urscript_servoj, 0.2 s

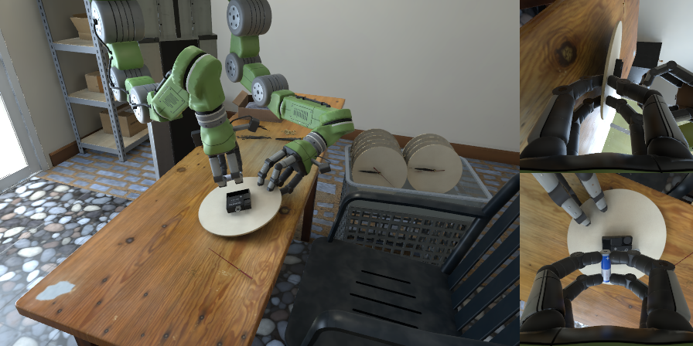R joints -10 7 67 49 121 165 146, 547 -53 88, 2 25 -97, 92 -38 -8, 8, tips 18 -12 131, 18 12 131, -18 12 131, -18 -13 131. L joints 7 -13 77 31 98 -109 131, 556 33 48, 16 -88 -45, 8 -44 89, 0, tips 18 7 142, 18 -7 143, -18 -8 145, -18 5 145. Torso joints 491. Camera 1157 -289 489, -77 39 -51, 44 90 2
servoj([-0.1762, 0.1185, 1.1668, 0.8625, 2.1085, 2.8772, 2.5489]) # right
rq_move(239) # right
set_thumb([0.018, -0.012, 0.131]) # right
set_index([0.018, 0.012, 0.131]) # right
set_middle([-0.018, 0.012, 0.131]) # right
set_ring([-0.018, -0.013, 0.131]) # right
servoj([0.1292, -0.2189, 1.3371, 0.5428, 1.7158, -1.9058, 2.2876]) # left
rq_move(255) # left
set_thumb([0.018, 0.007, 0.142]) # left
set_index([0.018, -0.007, 0.143]) # left
set_middle([-0.018, -0.008, 0.145]) # left
set_ring([-0.018, 0.005, 0.145]) # left
set_torso([0.491])

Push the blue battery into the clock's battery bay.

servoj([-0.1743, 0.1143, 1.0725, 0.9485, 2.2424, 2.7601, 2.6708]) # right
rq_move(255) # right
set_thumb([0.018, 0.006, 0.116]) # right
set_index([0.018, -0.018, 0.104]) # right
set_middle([-0.018, -0.018, 0.106]) # right
set_ring([-0.018, 0.017, 0.106]) # right
servoj([0.1275, -0.2185, 1.3399, 0.5431, 1.7102, -1.9082, 2.2917]) # left
set_thumb([0.018, -0.011, 0.132]) # left
set_index([0.018, 0.027, 0.117]) # left
set_middle([-0.018, 0.036, 0.106]) # left
set_ring([-0.018, -0.036, 0.112]) # left
